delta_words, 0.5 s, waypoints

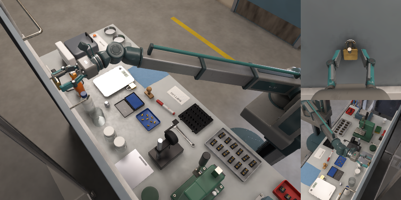R -315 575 467, -78 0 -62, -62 0 78, 56. Base. Camera 1042, 0 83 56, 100 0 0

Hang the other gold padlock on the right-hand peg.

R right 63 down 5 away 53 tipaway 3 tipright 1
